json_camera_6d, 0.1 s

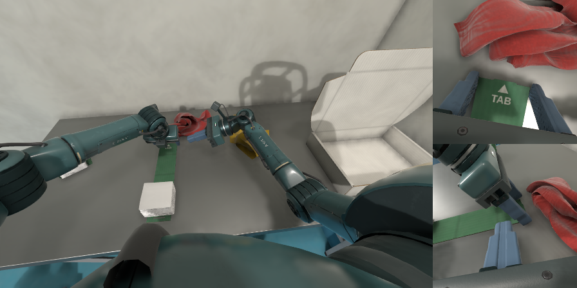R -92 -20 645, -92 29 24, -5 -72 70, 0. L -191 -4 696, -4 31 95, 100 -6 6, 67. Base. Camera 1314, 0 -69 -72
{"right": {"position": [-0.092, -0.020, 0.645], "rotation": [-0.378, -0.634, -0.675, -0.045, -0.716, 0.697], "gripper": 0.000}, "left": {"position": [-0.191, -0.004, 0.696], "rotation": [-0.078, -0.949, 0.307, 0.996, -0.063, 0.060], "gripper": 0.067}, "base": [0.000, 0.000, 0.000]}

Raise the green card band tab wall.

{"right": {"position": [-0.092, -0.019, 0.646], "rotation": [-0.378, -0.634, -0.675, -0.045, -0.716, 0.697], "gripper": 0.000}, "left": {"position": [-0.191, -0.006, 0.693], "rotation": [-0.078, -0.956, 0.282, 0.996, -0.064, 0.058], "gripper": 0.065}, "base": [0.000, 0.000, 0.000]}
